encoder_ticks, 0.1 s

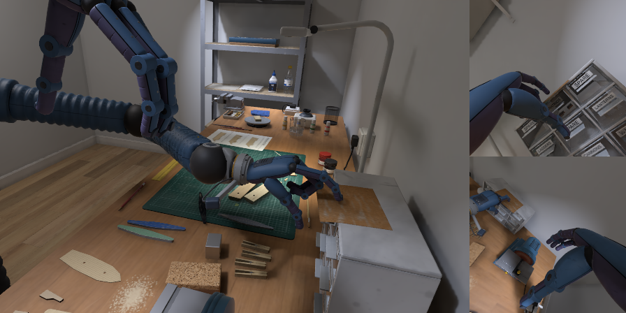R joints 112 30 -70 85 -111 95 -130, 853 -119 417, 0 0 -100, 100 0 0, 116, tips 15 -27 139, 23 111 142, 6 111 142, -11 111 137. L joints 87 31 -76 78 -6 -43 82, 1096 142 188, 80 -4 -60, -60 4 -80, 57, tips 15 10 142, 15 -90 142, 6 -34 80, -8 -32 71. Torso joints 222. Camera 1058 -362 499, -23 89 -40, 96 27 4
3327,2390,1252,3011,780,3128,568,116,15,-27,139,23,111,142,6,111,142,-11,111,137,3043,2399,1184,2936,1978,1564,2980,57,15,10,142,15,-90,142,6,-34,80,-8,-32,71,222

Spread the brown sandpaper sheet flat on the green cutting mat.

3327,2390,1252,3011,780,3129,568,116,15,-27,139,23,111,142,6,111,142,-11,111,137,3029,2398,1197,2937,1934,1568,3003,51,15,5,142,15,-85,142,6,-34,80,-8,-32,71,222
